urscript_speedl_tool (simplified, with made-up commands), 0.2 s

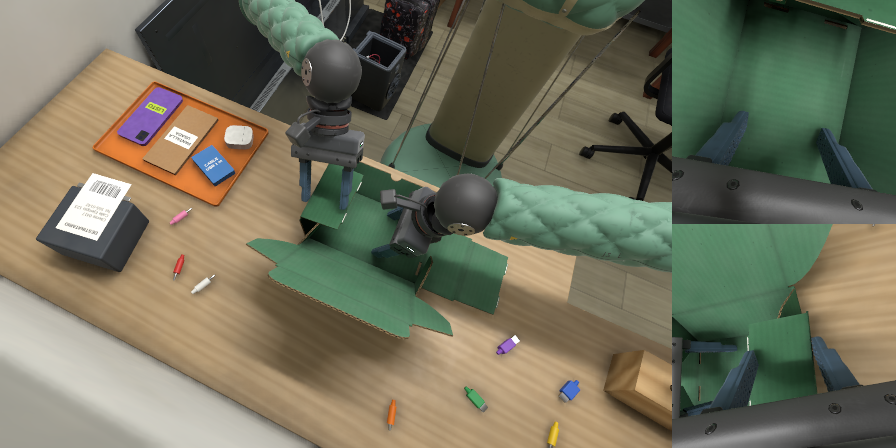R 13 585 319, -2 82 -58, -94 18 29, 60. L 135 660 285, -38 91 16, 40 0 92, 76. Base. Camera 677, 5 91 42, 100 -6 0

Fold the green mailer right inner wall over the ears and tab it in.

right: speedl(in_tool([0.001, -0.005, 0.000, -0.02, 0.00, -0.02]), a=5)
right: rq_move(116)
left: speedl(in_tool([0.000, 0.000, 0.000, 0.00, 0.00, 0.00]), a=5)
left: rq_move(78)
set_base([0.000, 0.000, 0.00])
